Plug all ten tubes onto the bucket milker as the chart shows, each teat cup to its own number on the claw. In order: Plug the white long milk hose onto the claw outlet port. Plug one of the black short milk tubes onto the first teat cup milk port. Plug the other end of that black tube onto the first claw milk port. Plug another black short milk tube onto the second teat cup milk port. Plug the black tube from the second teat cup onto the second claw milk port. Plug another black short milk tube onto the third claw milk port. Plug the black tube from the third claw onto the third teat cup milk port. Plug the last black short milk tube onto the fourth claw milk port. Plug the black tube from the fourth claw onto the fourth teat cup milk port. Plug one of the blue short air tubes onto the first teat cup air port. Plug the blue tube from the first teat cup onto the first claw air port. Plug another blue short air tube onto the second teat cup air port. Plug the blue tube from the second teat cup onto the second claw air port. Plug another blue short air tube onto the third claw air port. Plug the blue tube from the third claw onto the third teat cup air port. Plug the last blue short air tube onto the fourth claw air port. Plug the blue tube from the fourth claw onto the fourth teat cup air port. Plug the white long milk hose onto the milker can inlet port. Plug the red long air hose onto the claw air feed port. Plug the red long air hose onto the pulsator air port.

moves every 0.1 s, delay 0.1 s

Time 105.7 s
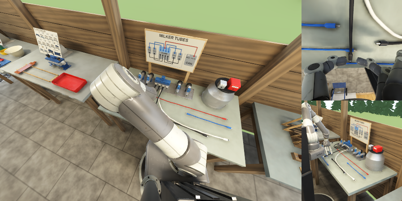C556 R498702343505600493591493458025t500475658i530625657m500523660r470619662e475552293 E502556

R498507496r500503497
R500502499500500500500r500506495
Rr500507494
Rr500505496
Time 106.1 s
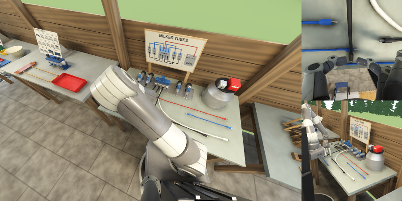C556 R497705342504600492589493456025t500475658i530625657m500523660r470620661e473556295 E502556

R500501499502499500500r500503497
R499505497505498498500
R498511495509497496500
R499517495511496495500
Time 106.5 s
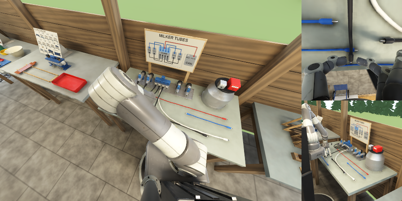C556 R496707341506600497590493457025t500475658i530625657m500523660r470624657e472555293 E502556

R500518495510496496500
R501516497
R501512499502499499500
hold
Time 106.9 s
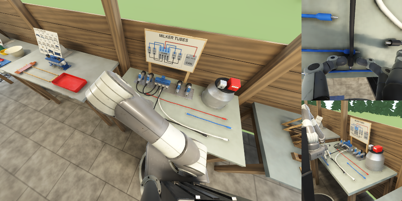C556 R497714340511599508592493461025t500475658i530625657m500523660r470625657e469558292 E502556

hold
hold
R500500500t500505500m500495500
hold
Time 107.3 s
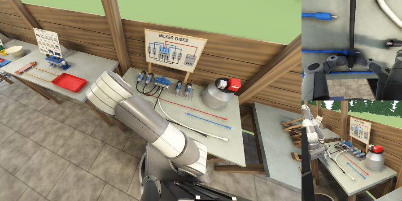C556 R497715340511599509592493461025t500475658i530625657m500523660r470625657e469559293 E502556

Rm500495500
Rt500503500m500495500
Rt500498500m500498500
Rt500504497i500497503m500491495r500497503
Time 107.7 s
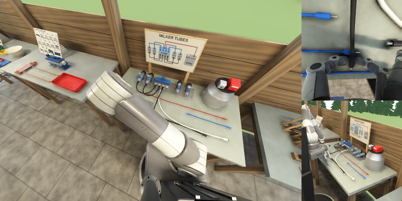C556 R497715340511599509592493461015t500479658i530625657m500518661r470625657e469559293 E502556

Rt500511493i500493506m500481488r500493506
Rt500517490i500493506m500474482r500493506
R500497500i500492506m500476484r500492506
R500489500t500517491i500492506m500474484r500492506
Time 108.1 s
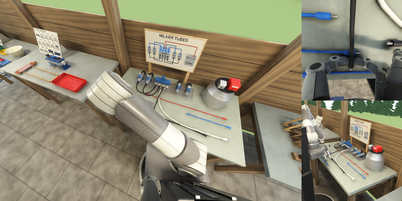C556 R497715340511599509592493461011t500480656i530619662m500515658r470619662e469559293 E502556

R500481500i500492506r500492506
R501476500i500492505r500492505
R501480501i500492505r500492505
R501490501i500492505r500492505
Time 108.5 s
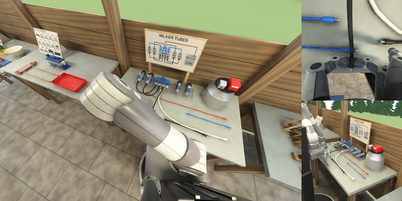C556 R496708340511599509592493461011t500481657i530610669m500515659r470610669e471554287 E502556

Ri500492505r500492505
hold
hold
R507498504499494500500
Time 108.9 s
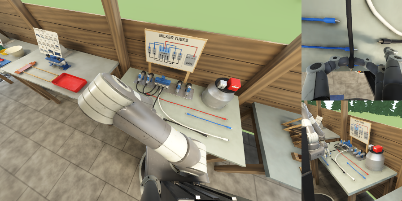C556 R497705340511599509592493461011t500481657i530600675m500515659r470600675e471553285 E502556

R513496508497487500500
R522494513496479501500
R528493515495471502500
R533491517495466502500
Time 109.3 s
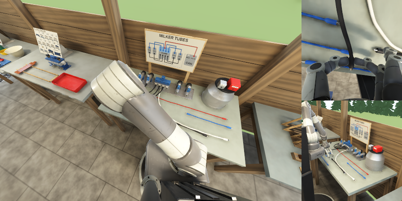C556 R503703343508599507599493485011t500481657i530599675m500515659r470599675e478550291 E502556

R535491518495465502500
R534492518496465503500
R533492518497465503500
R532492518499466504500
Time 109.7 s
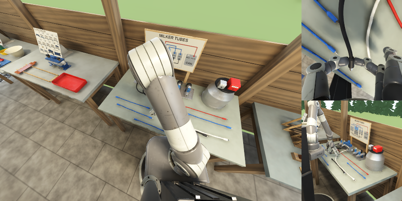C556 R517700350502600503592497538011t500481657i530599675m500515659r470599675e498543305 E502556

R530494517500466504500
R529494518501467504500
R528495517502468504500
R527496516503469505500
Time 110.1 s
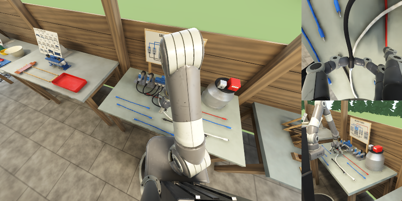C556 R528697356496600503566500575011t500481657i530599675m500515659r470599675e517540312 E502556

R526496517505469505500e540500508
R525496517506470505500e539501506
R524497516506470505500
R522498516508471505500
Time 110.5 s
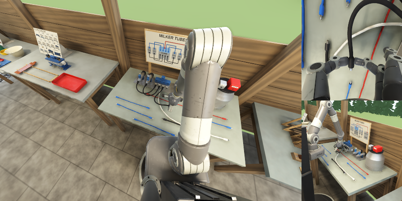C556 R541696364486599506517497598011t500481657i530599675m500515659r470599675e535540315 E502556

R520499516509473506500
R517500516510474507500
R514501516511475507500
R513502516512476508500
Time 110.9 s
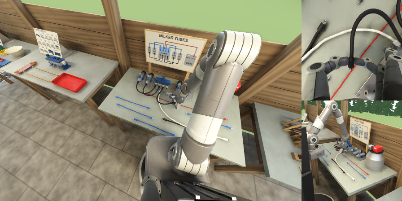C556 R549695371474596511476483596011t500481657i530599675m500515659r470599675e554542316 E502556

R511503515513477509500
R509504516515477509500
R507505517516477510500
R506507518519477511500
